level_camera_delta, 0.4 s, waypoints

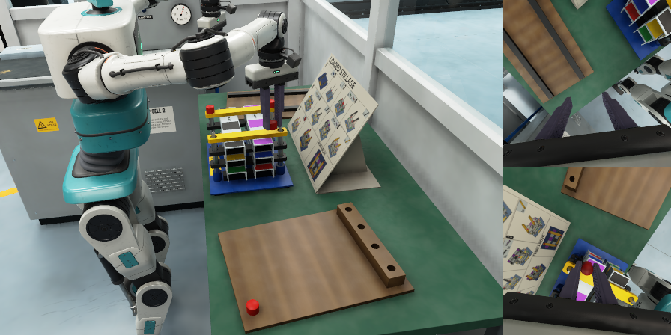R 36 514 1007, 0 100 0, -89 0 -46, 25. L -151 501 1480, 0 100 0, -38 0 -92, 68. Base. Camera 1539, -2 55 84, 100 4 0

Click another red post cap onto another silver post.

R507492545501499500475 L499500500500500500500 B500500500
